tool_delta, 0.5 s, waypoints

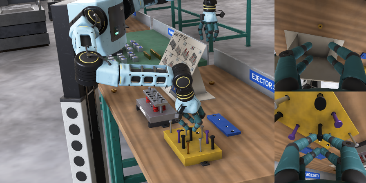R 150 613 1309, 17 94 30, -86 -1 51, 10, tips 19 -14 130, 19 13 130, -19 6 128, -19 -6 128. L 319 450 1962, -8 100 -3, 41 0 -91, 36, tips 19 26 131, 19 -26 131, -19 -26 131, -19 26 131. Base. Camera 1521, -3 34 94, 100 8 0

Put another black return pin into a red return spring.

R484503461499500498490t500509497i500485494m500492496r500508496 L500500500500500500499t500500501i500500500m500500500r500500500 B500500500
